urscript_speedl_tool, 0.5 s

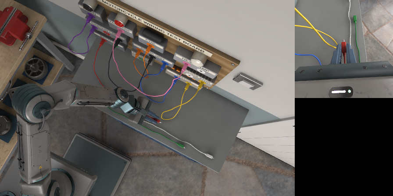R 37 1258 103, 68 66 -32, -43 0 -90, 11. Base. Camera 1335, 0 99 16, 100 0 0

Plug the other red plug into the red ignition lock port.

speedl(in_tool([-0.061, 0.003, -0.220, 0.52, 0.00, -0.48]), a=5)
rq_move(255)
set_base([0.000, 0.000, 0.000])
